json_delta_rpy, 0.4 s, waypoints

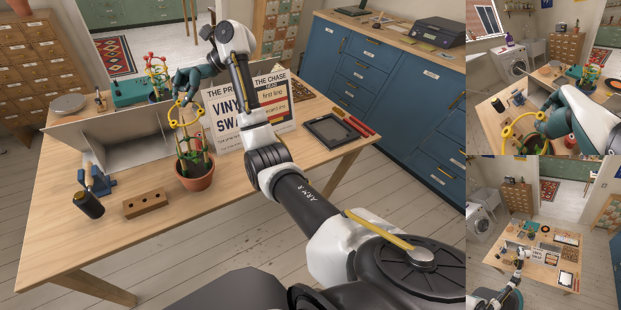R 600 -141 334, -26 58 -77, 91 41 0, 8, tips 16 30 124, 15 64 125, 7 44 67, -10 42 60, -21 40 54. Base. Head -27 47. Camera 76 -40 671, 59 -31 -74, -45 -89 1

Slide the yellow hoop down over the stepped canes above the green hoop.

{"arm": {"position": {"x": -0.4, "y": 0.2, "z": -15.9}, "rotation": {"roll": 0.0, "pitch": -0.1, "yaw": -0.2}, "grip": 0.00, "thumb": {"thumb_x": 0.5, "thumb_y": 5.6, "thumb_z": -1.3}, "index": {"index_x": 0.9, "index_y": -4.8, "index_z": -1.3}, "middle": {"middle_x": -0.1, "middle_y": 0.0, "middle_z": 0.3}, "ring": {"ring_x": -0.1, "ring_y": -0.3, "ring_z": 0.4}, "little": {"little_x": 0.6, "little_y": 0.0, "little_z": 0.7}}, "base": {"forward": 0.0, "left": -0.1, "turn_left": 0.0}}
